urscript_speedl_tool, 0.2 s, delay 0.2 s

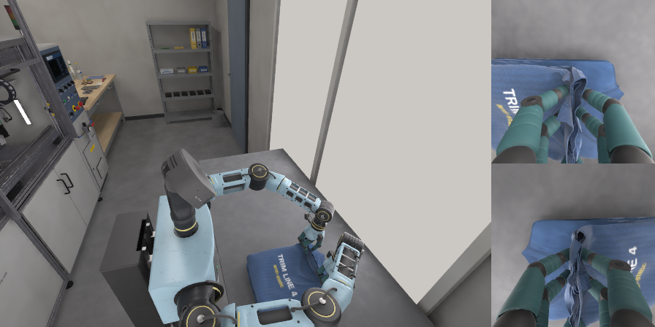R 321 875 472, -18 98 -4, -95 -19 -23, 3, tips 19 -5 131, 19 15 131, -19 12 132, -19 -8 132. L 281 876 629, -18 98 -4, 96 19 23, 4, tips 19 9 131, 19 -11 132, -19 -10 133, -19 9 132. Base. Camera 1810, 0 56 83, 100 -1 0

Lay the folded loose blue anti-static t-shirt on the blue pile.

speedl(in_tool([0.001, -0.002, 0.007, 0.00, 0.00, 0.00]), a=5) # right
rq_move(255) # right
set_thumb([0.000, 0.000, 0.000]) # right
set_index([0.000, 0.000, 0.000]) # right
set_middle([0.000, 0.000, 0.000]) # right
set_ring([0.000, 0.000, 0.000]) # right
speedl(in_tool([0.001, 0.000, 0.005, 0.00, 0.00, 0.00]), a=5) # left
rq_move(255) # left
set_thumb([0.000, 0.000, 0.000]) # left
set_index([0.000, 0.000, 0.000]) # left
set_middle([0.000, 0.000, 0.000]) # left
set_ring([0.000, 0.000, 0.000]) # left
set_base([0.000, 0.000, 0.00])
